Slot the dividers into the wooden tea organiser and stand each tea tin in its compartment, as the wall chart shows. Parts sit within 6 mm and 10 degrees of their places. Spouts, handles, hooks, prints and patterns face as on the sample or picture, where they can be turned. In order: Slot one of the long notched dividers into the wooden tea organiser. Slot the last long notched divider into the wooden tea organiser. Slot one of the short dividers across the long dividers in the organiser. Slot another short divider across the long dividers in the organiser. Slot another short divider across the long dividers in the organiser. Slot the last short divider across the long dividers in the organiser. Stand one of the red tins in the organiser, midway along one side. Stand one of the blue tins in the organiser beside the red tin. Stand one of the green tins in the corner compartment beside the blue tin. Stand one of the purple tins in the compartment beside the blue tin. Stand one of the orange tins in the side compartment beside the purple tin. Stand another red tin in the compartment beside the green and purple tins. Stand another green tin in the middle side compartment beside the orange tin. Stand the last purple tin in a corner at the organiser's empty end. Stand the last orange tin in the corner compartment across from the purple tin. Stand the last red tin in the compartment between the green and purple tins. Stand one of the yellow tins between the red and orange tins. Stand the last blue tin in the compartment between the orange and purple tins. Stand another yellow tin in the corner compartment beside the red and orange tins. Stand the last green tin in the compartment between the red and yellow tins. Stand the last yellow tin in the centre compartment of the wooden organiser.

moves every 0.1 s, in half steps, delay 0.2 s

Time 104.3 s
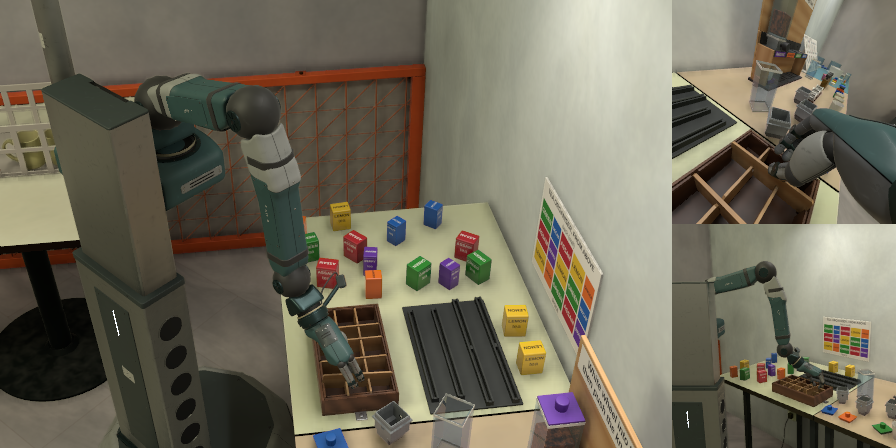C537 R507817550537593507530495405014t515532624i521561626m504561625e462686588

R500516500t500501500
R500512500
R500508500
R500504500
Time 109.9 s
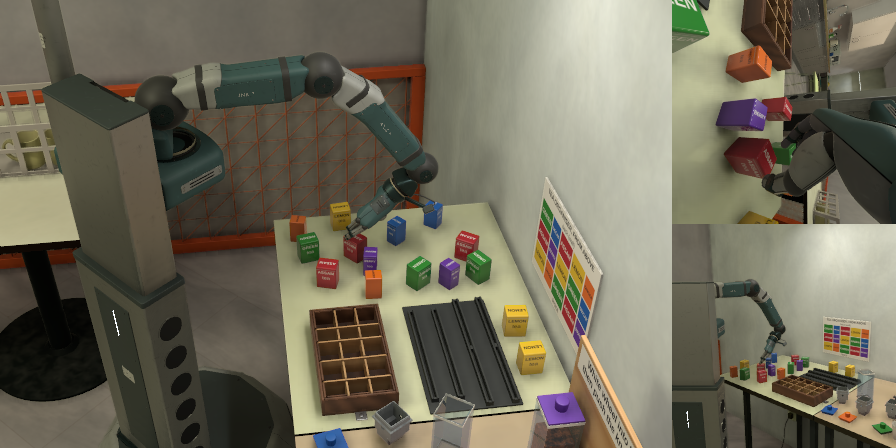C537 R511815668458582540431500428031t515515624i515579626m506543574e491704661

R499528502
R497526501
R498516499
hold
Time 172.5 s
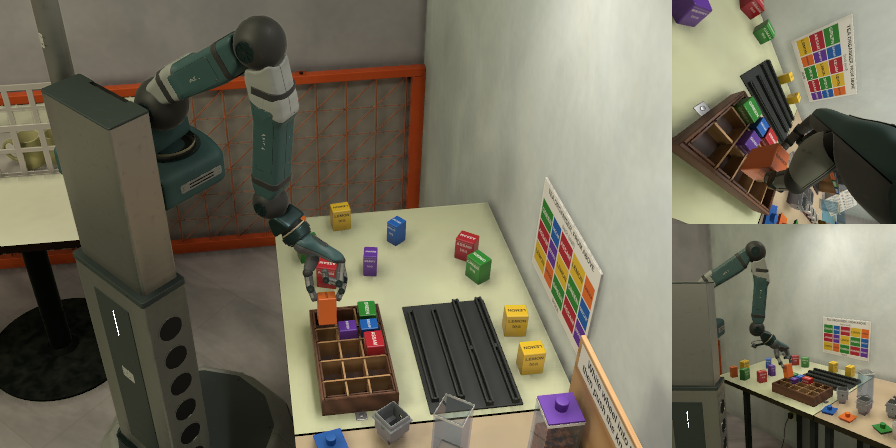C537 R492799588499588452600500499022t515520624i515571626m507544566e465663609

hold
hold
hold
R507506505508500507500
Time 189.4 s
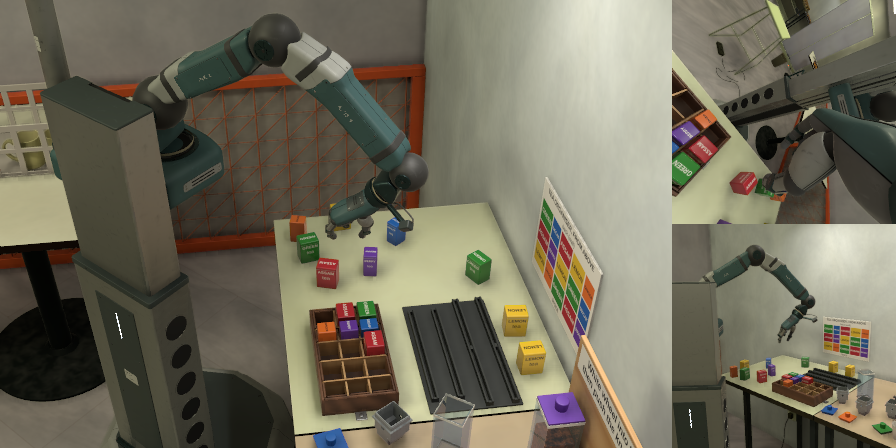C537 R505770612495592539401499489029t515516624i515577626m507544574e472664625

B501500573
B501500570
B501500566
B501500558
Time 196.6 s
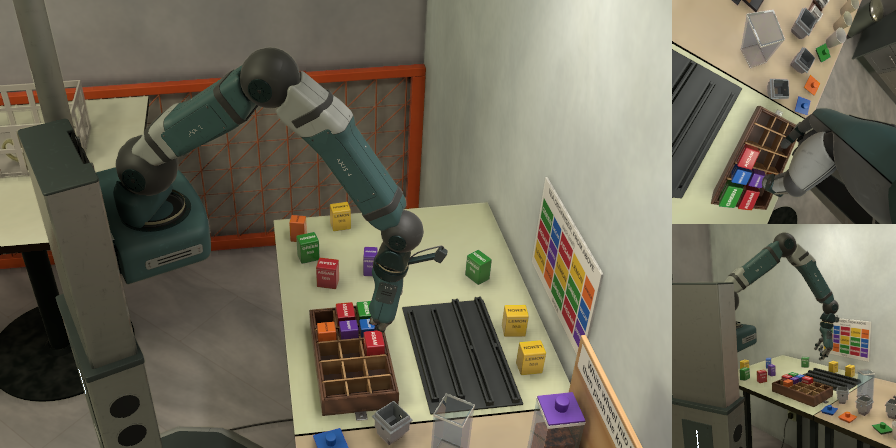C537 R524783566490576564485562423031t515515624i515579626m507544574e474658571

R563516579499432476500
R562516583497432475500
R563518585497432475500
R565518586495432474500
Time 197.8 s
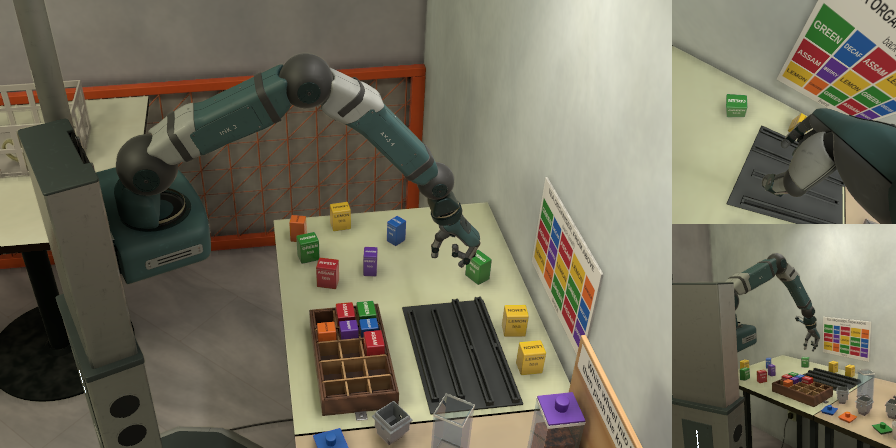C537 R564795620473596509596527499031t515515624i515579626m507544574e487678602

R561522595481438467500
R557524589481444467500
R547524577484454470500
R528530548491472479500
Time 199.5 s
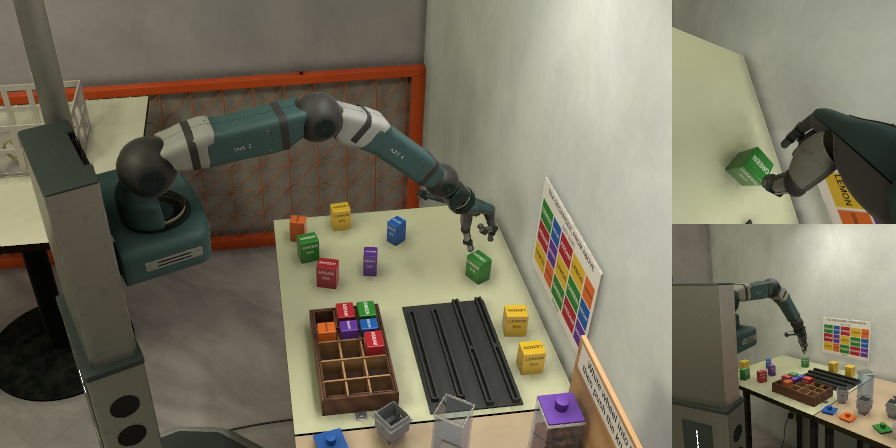C537 R584811648513598482582500558031t515515624i515579626m507544574e490707615

hold
R500500500
hold
hold
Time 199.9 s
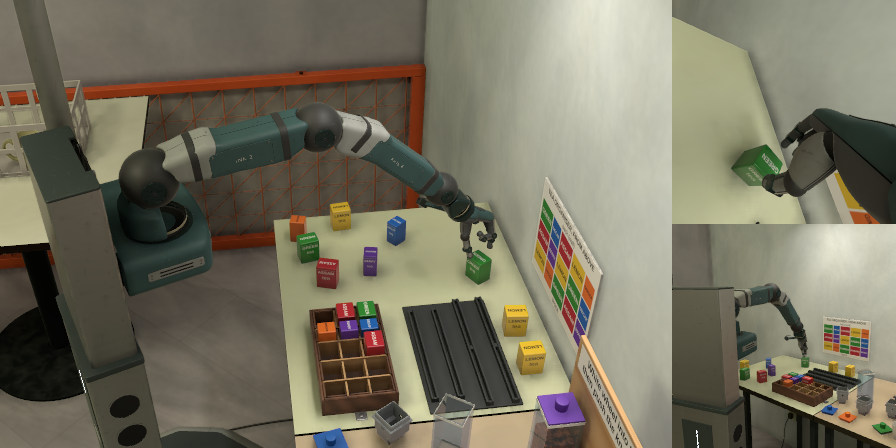C537 R584814648513598482582500558031t515515624i515579626m507544574e490709615

hold
R500514496
R500526494
R500530494
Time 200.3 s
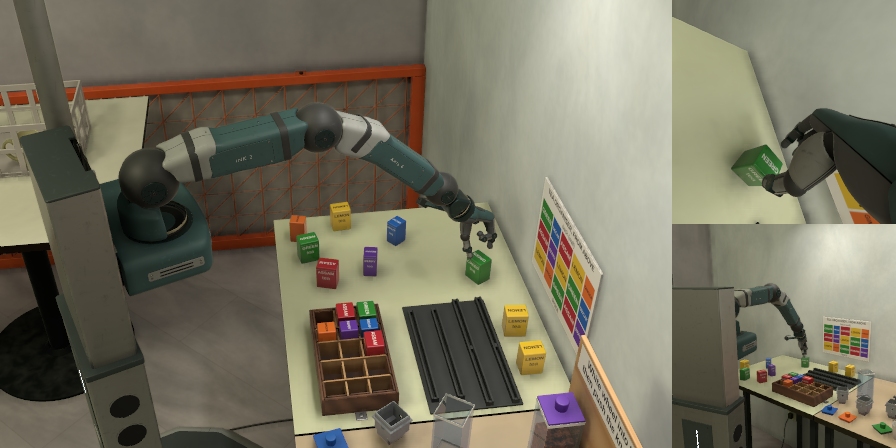C537 R584815648513598482582500558031t515515624i515579626m507544574e490710615

R499526497
R500514500
hold
hold
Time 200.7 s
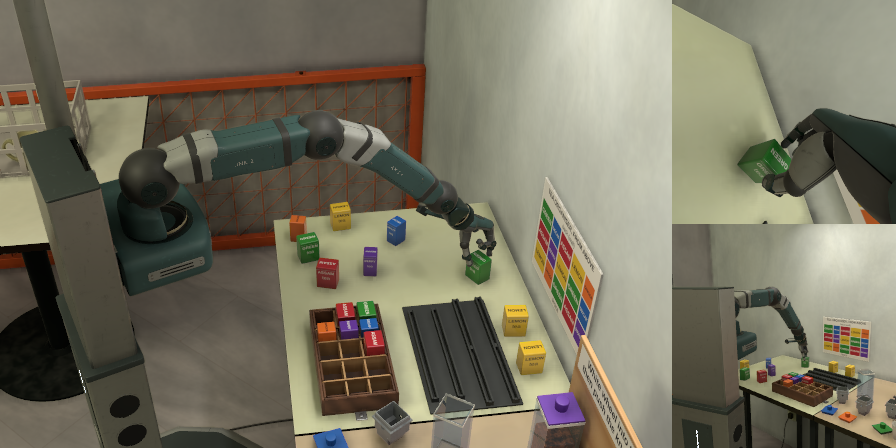C537 R584820647513597482582500558031t515515624i515579626m507544574e490714615

Rt500505500i500494500
hold
hold
Rt500504500i500494500
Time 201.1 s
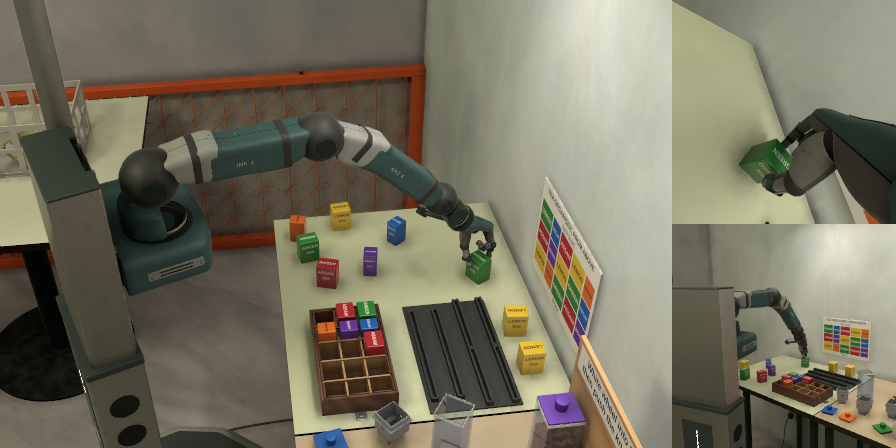C537 R584821647513597482582500558026t515518624i515574626m507544574e490714615

Rt500504500i500494500
Rt500499500i500499500
Rt500503500i501496499
Rt500505499i501495498m500500497
Rt501507499i501494499
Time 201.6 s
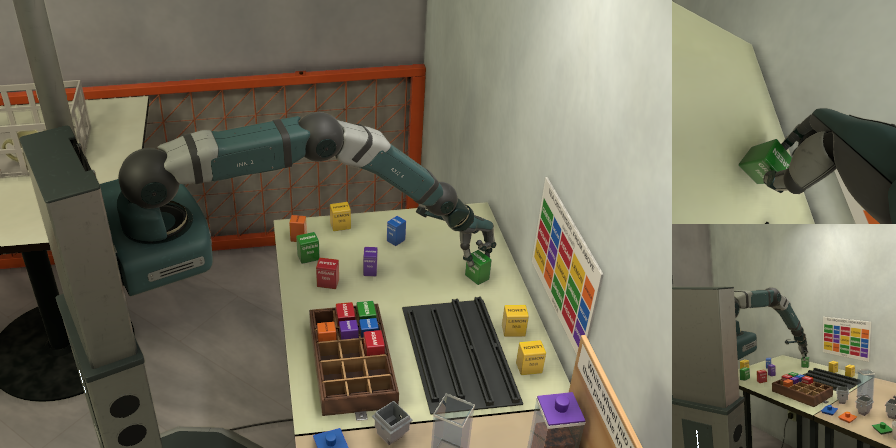C537 R584821647513597482582500558023t515519624i515571626m507544574e490714615

Rm500500497
Rm500500497
Rm500500497
Rm500500497
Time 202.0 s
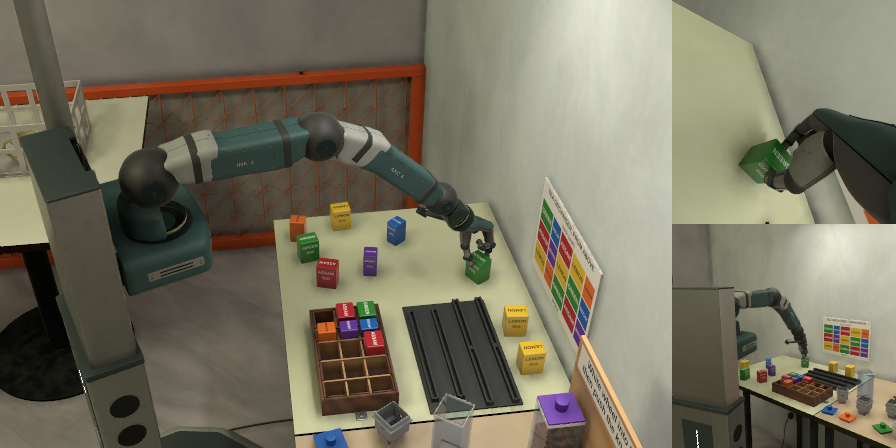C537 R584821647513597482582500558022t515520624i515571625m507544570e490714615

R500496500
R500478500
R499456497500502500500
R497430497502504501500
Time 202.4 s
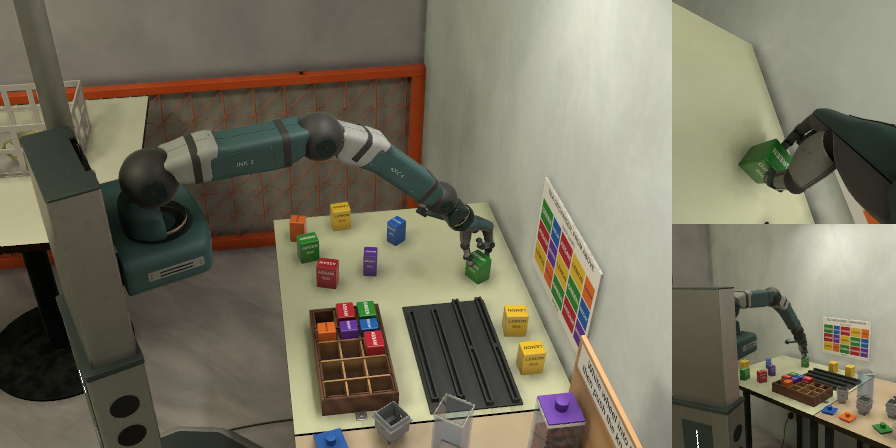C537 R584819647513597482582500558022t516520624i515571626m507544567e490713615

R492412493504508506500
R479416477511524515500
R463436462518540526500
R453464451522552532500
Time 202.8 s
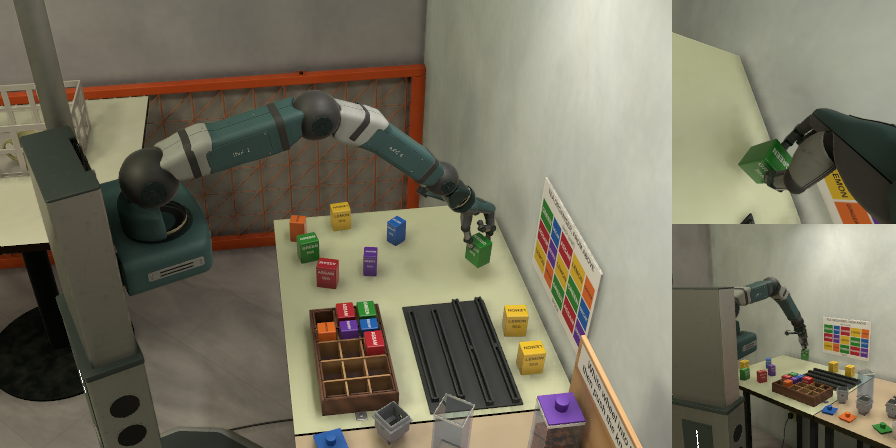C537 R582802645506599485586502550022t516520624i515571626m507544567e488697613

R448484447523560535500
R447496444521562534500
R445500444519564533500
R443500443517564533500
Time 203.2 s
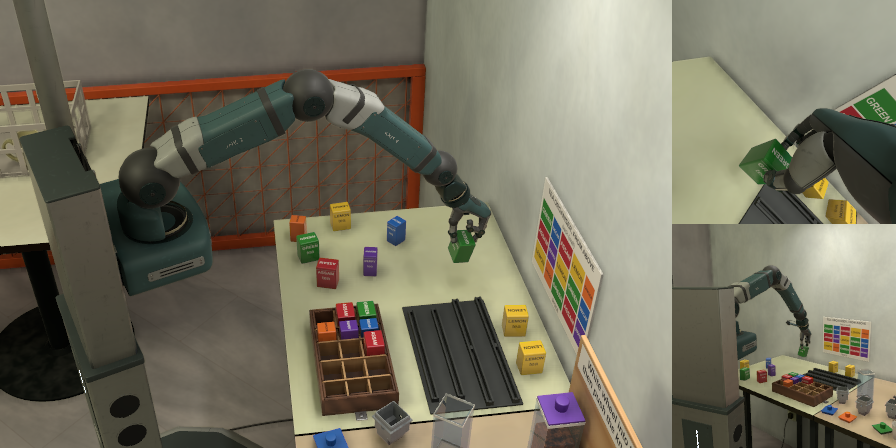C537 R570797635480598505597519512022t516520624i515571626m507544567e485686607

R442502445513564531500
R443502443512566530500
R442502445510568530500
R442500445508568529500
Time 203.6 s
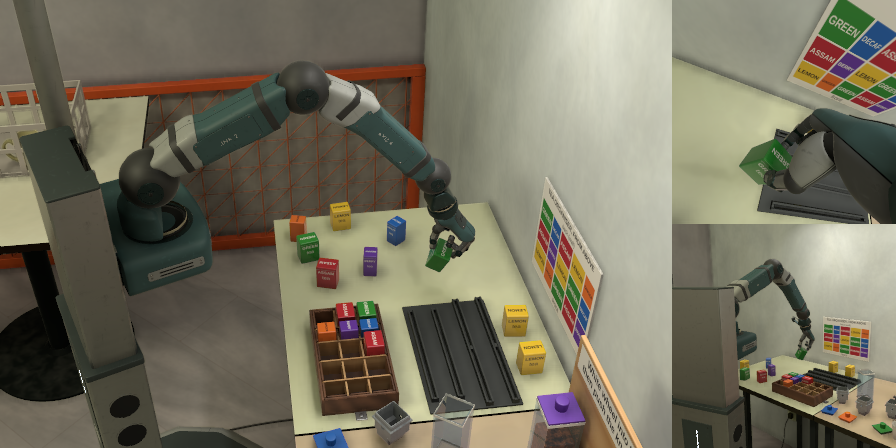C537 R557797624467590530586541469022t516520624i515571626m507544567e484679602

R440502446504568527500
R440502446502568527500
R440500446500568526500
R439500448498568527500
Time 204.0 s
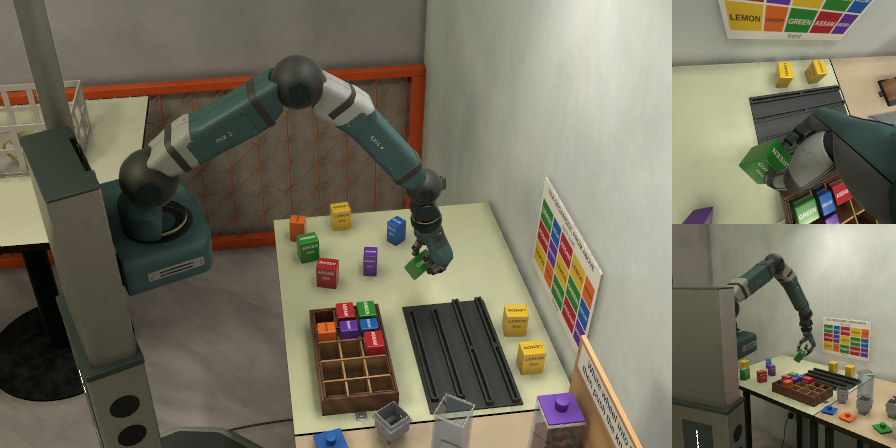C537 R544797613471582550550557435022t516520624i515571626m507544567e481674596

R436500449496568526500
R437500452494568526500
R437500453490568526500
R436498455489566528500
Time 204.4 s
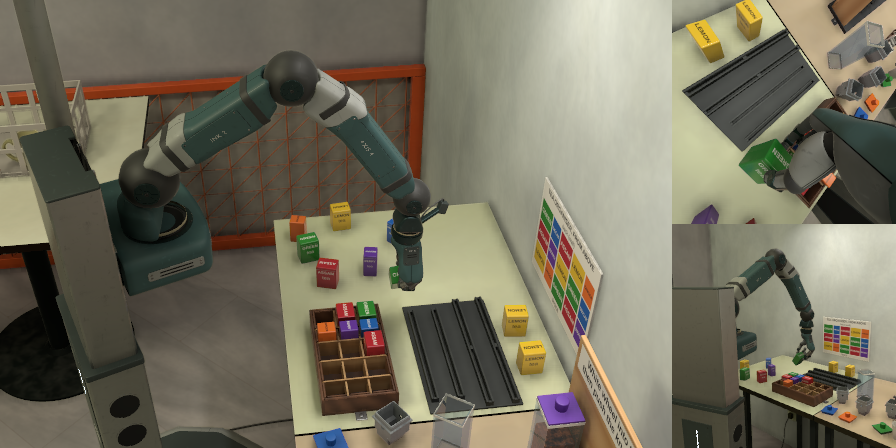C537 R531797602485579559500560420022t516520624i515571626m507544567e479669591

R436498455485566526500
R438498456483566526500
R439498459481564527500
R441498459478564528500
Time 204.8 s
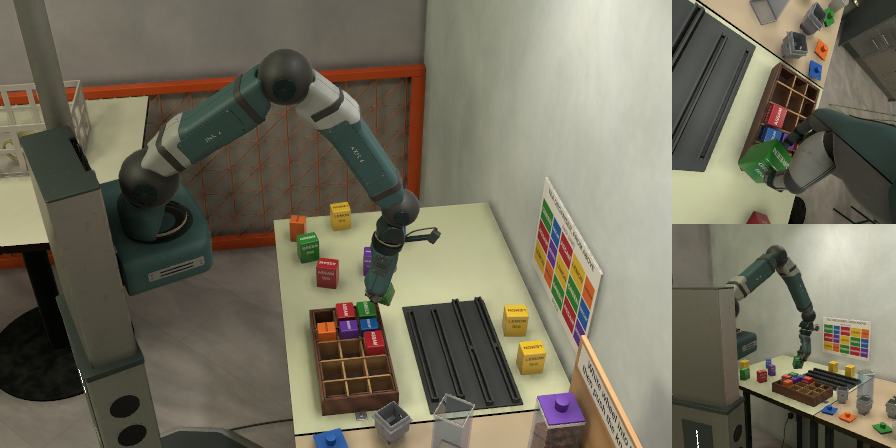C537 R517797592499583555450547428022t516520624i515571626m507544567e477667586

R441498459476564527500
R440498461474562528500
R442498462474560528500
R448498464472556528500
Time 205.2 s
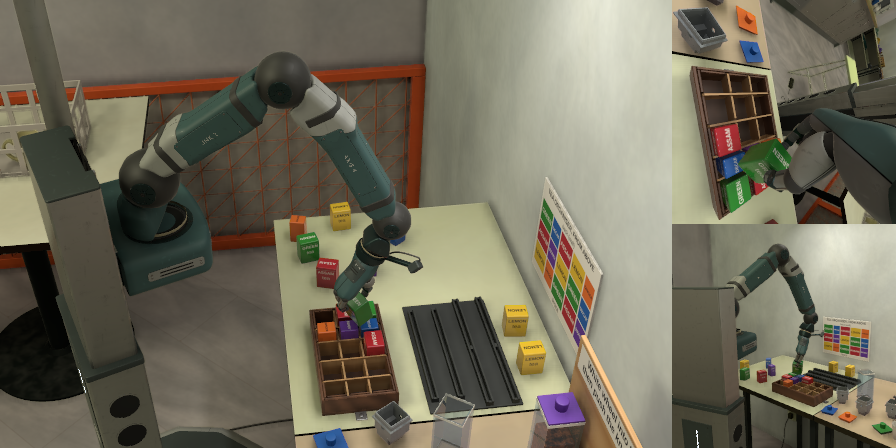C537 R504797582504592539413523456022t516520624i515571626m507544567e476666582

R456500470475548525500
R471510480483530517500
R486522492492514510500
R496520499
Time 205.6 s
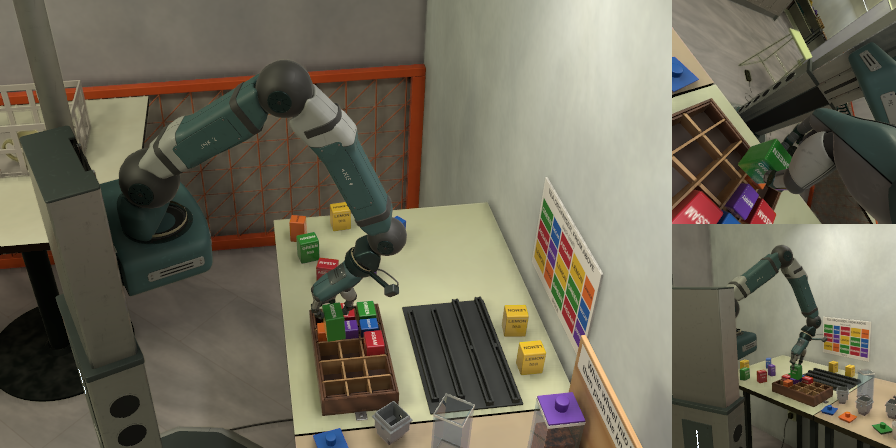C537 R494797574499598521401502486022t516520624i515571626m507544567e478669577

R500510500
R500504500
hold
hold
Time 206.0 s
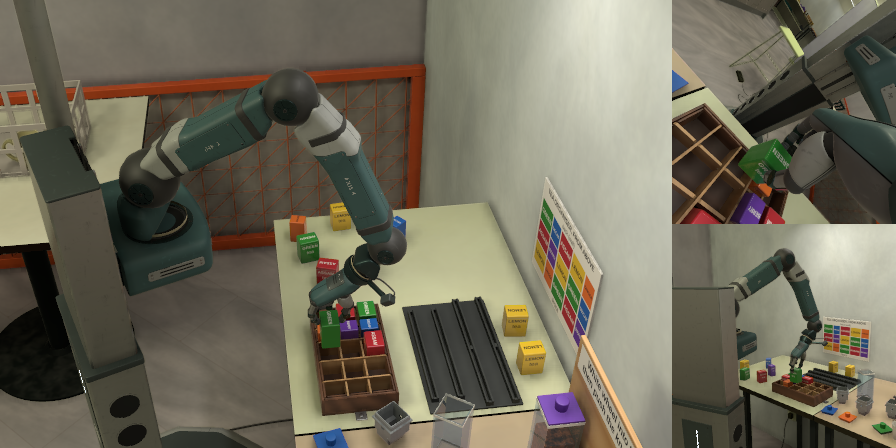C537 R494800574497598520401500488022t516520624i515571626m507544567e479671577

hold
R500514500
R500530500499500502500
R500538500
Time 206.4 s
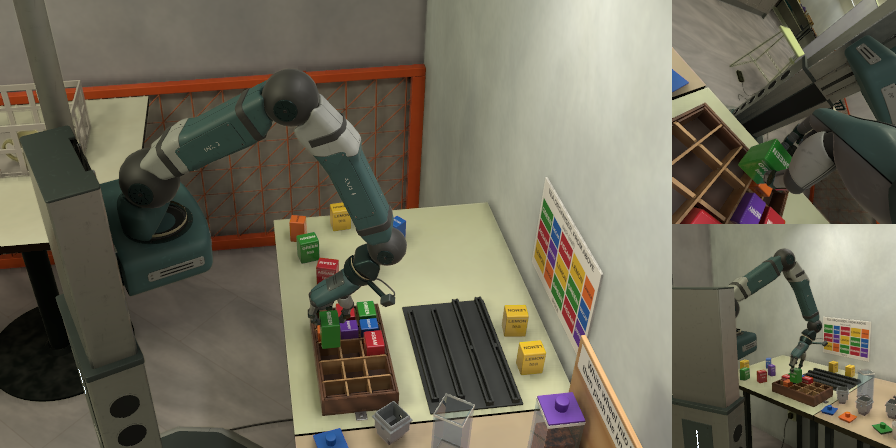C537 R494802574497598520401500488022t516520624i515571626m507544567e480672577

R500536500
R498534499500500500500
R498532499
R499532497
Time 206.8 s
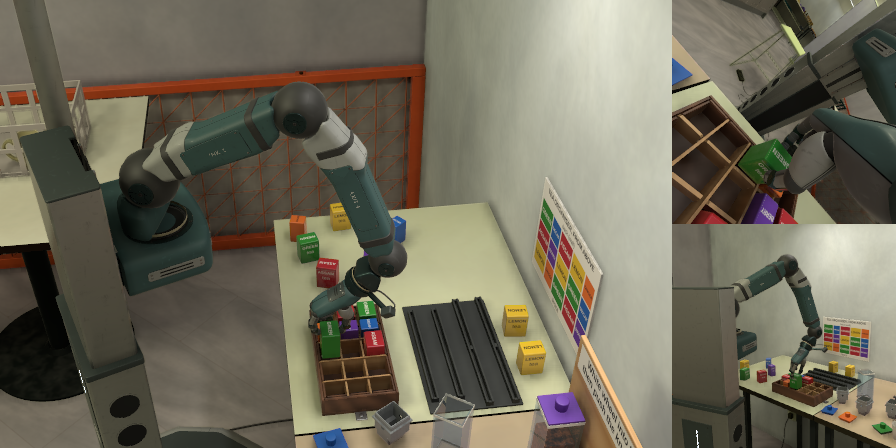C537 R494810574496598520401499488022t516520624i515571626m507544567e484679576

R498532499
R498532499
R497528501
R498514499
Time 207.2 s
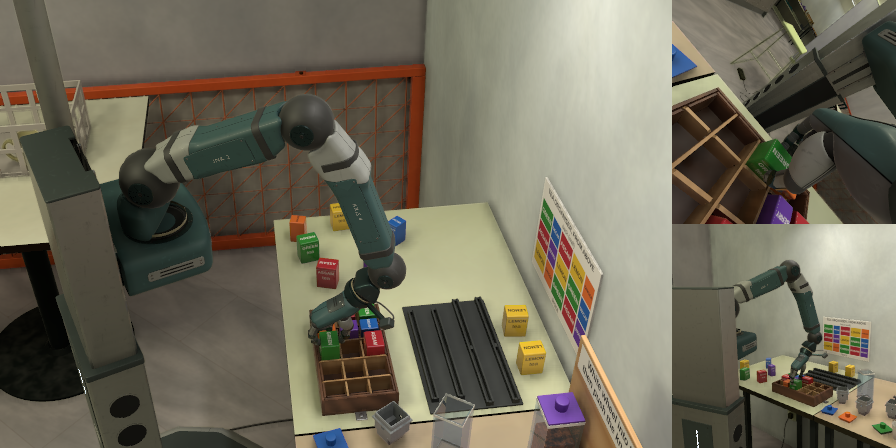C537 R493817574496598521401499488022t516520624i515571626m507544567e487685576

hold
hold
hold
Rt500503500i500497500
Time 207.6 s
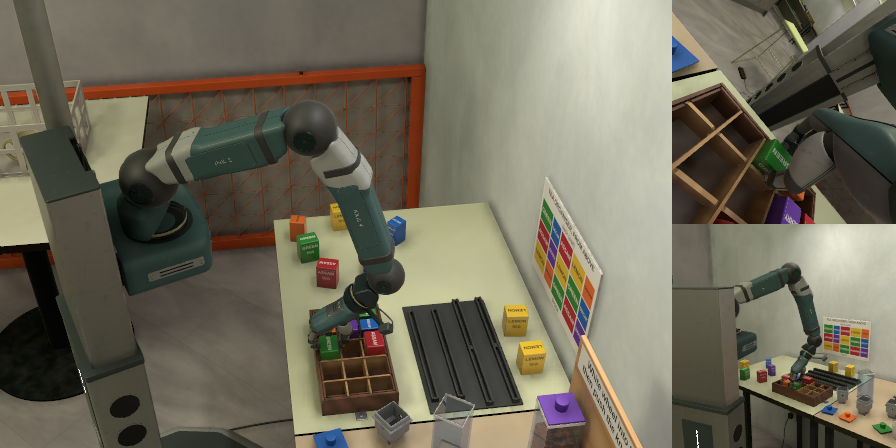C537 R493819574497598521401499489023t515520624i515571626m507544567e487686575

Rt500499500i500499500
Rt500498500i500502500
Rt500496500i500504500
Ri500504500
Rt500498500i500504500m500500501
Rt500500499m500500504
Rt500501500m500500505
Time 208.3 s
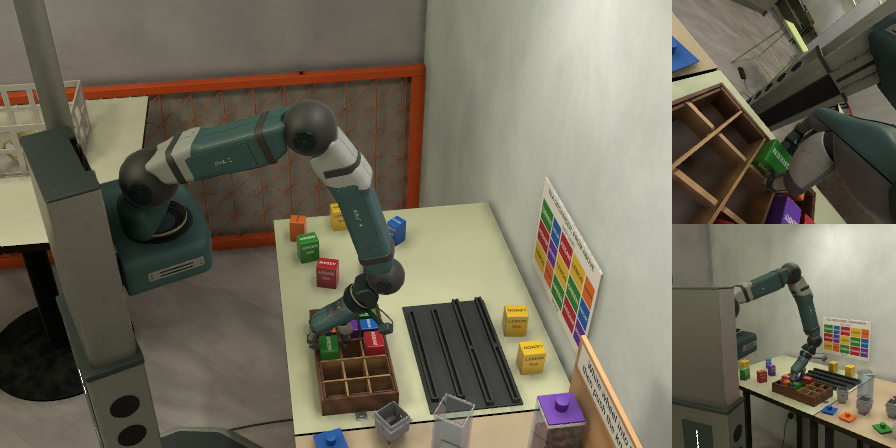C537 R493819574496598521401499489028t515516624i515575626m507544567e487686575

R500490500m499500505
R500470500
R502450505504492495500m500500502
R504436517513478488500m500500501
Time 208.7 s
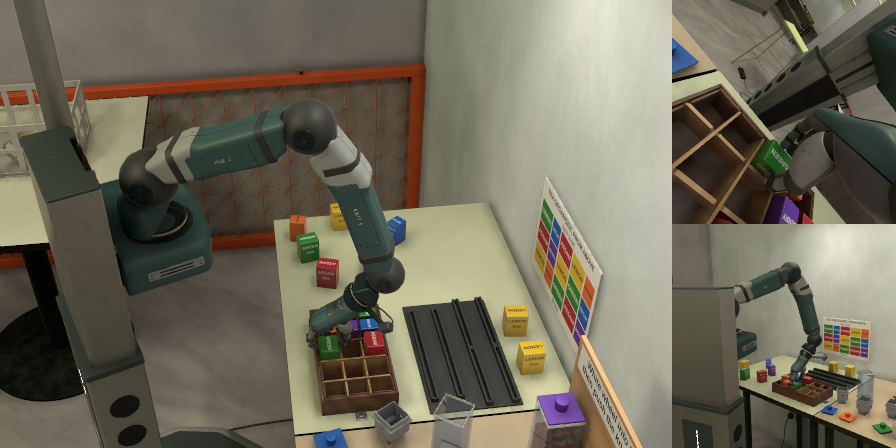C537 R493816574497598521401499489028t515517624i515577626m506544573e486684576

R507444526521462480500t500497500i500502500
R510466534527450474500
R513486537528442472500
R513496537527440474500
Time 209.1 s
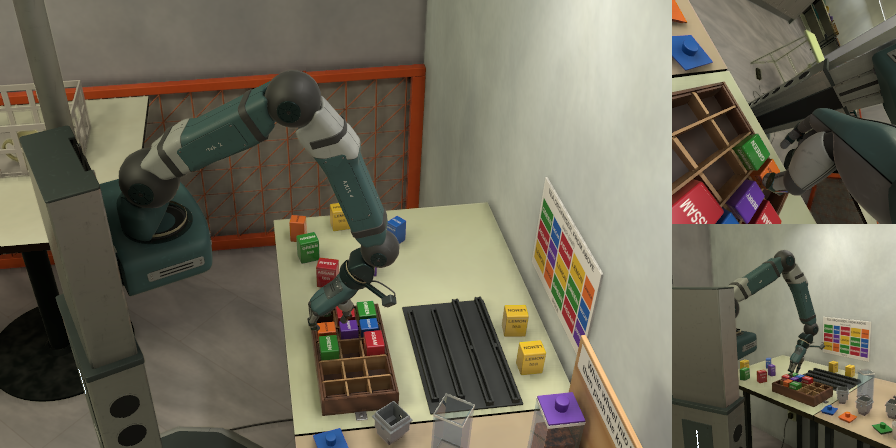C537 R495805580503594534408516464030t515516624i515578626m506544574e479670580

R513500537526438474500
R516502536524438473500
R515502538521436474500
R517500539518436475500
